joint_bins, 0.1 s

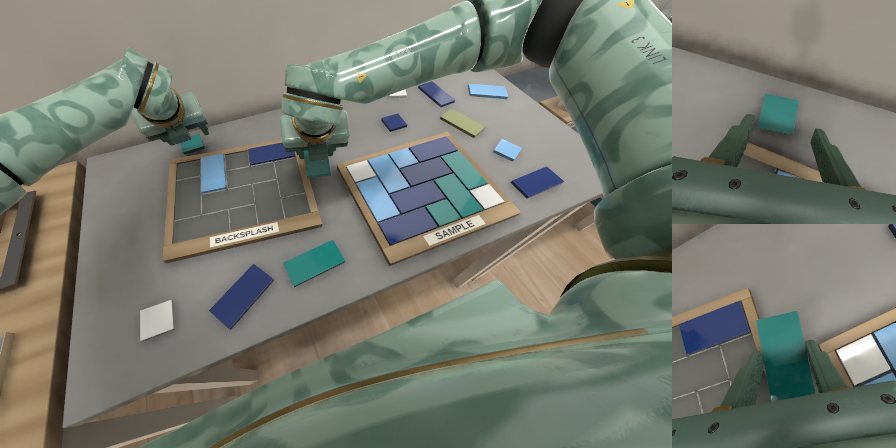R joints 104 32 -108 110 -146 92 72, 538 -145 65, 44 -11 -89, -25 -97 0, 49. L joints 90 13 -91 60 -145 75 38, 712 101 53, 54 3 -84, 6 -100 0, 66. Torso joints 293. Base. Head -23 59. Camera 147 -26 452, 47 -20 -86, -39 -92 0

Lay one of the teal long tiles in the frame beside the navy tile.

125 118 129 122 127 126 127 103 128 128 128 128 128 128 128 152 128 128 128 128 128 128
